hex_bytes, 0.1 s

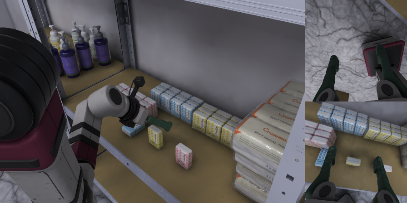R -28 517 604, 51 71 49, 69 0 -72, 100. L -588 557 541, 0 100 0, 100 0 -2, 100. Camera 634, -4 60 80, 100 6 0

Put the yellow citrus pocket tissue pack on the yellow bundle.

78680A877800800800333800800800800800800000
